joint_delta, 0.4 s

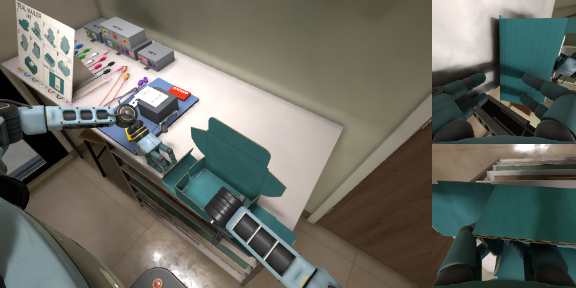R joints 62 32 -94 111 -140 84 172, 432 -81 892, 35 -8 -93, -3 99 -10, 0, tips 18 -8 129, 19 4 127, -19 3 129, -19 -10 130. L joints 28 65 -54 94 -59 58 -91, 416 207 904, 0 -78 -63, 0 -63 78, 52, tips 18 34 117, 19 -34 117, -19 -34 117, -19 34 117. Torso joints 785. Base. Camera 177 -160 1591, 49 36 -80, 62 -78 3

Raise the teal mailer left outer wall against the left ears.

R495501494495494492500500t500521488i500472479m500467473r500536474 L506477491508479484524500t500500501i500500500m500499500r500505500 B500500500
